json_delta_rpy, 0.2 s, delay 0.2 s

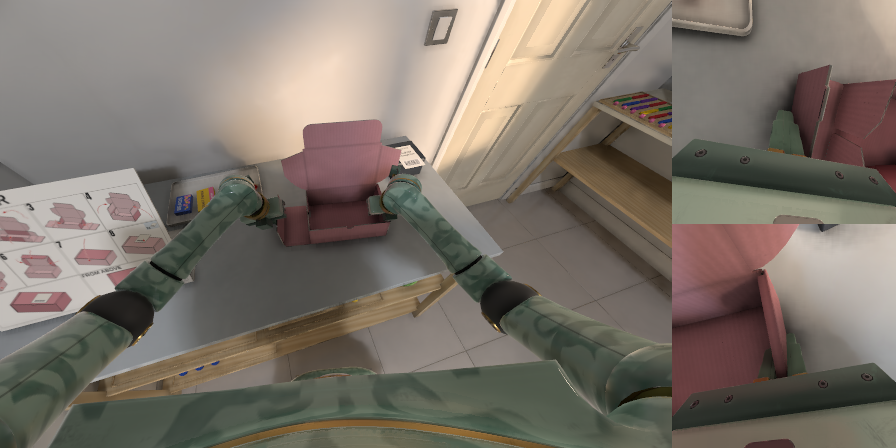R 583 -178 800, 50 2 -87, 5 -100 1, 9. L 563 140 799, 32 -22 -92, 2 -97 24, 0. Base. Camera 141 -5 1355, 58 -4 -81, -8 -100 0

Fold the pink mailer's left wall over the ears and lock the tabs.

{"right": {"grip": 0.00}, "left": {"position": {"x": 0.8, "y": 0.8, "z": 11.4}, "rotation": {"roll": -3.6, "pitch": -0.2, "yaw": -0.5}}}
